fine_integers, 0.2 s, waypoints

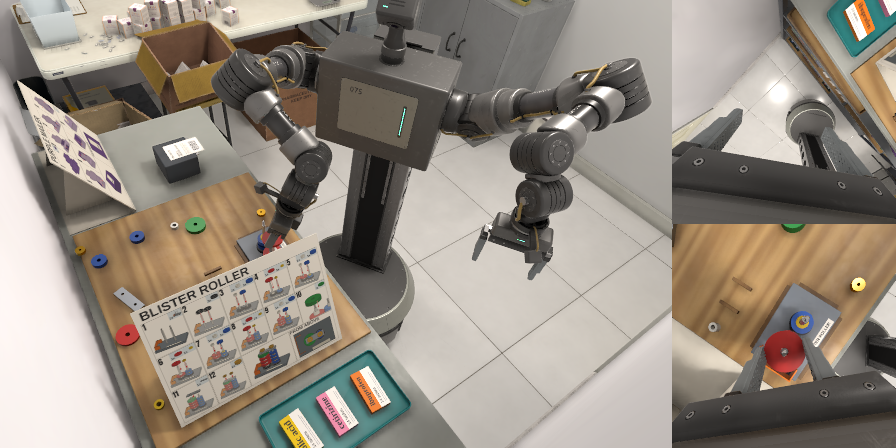R 486 -141 131, 7 -34 -94, -98 -19 0, 51. L 478 415 315, 0 0 -100, 0 -100 0, 110. Base. Camera 1188 245 1090, -63 -19 -75, -37 92 8
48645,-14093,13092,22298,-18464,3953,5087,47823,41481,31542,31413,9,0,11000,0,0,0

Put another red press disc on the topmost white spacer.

48660,-14077,10379,22308,-18460,3960,4109,47851,41479,31523,31414,8,-3,11000,0,0,0
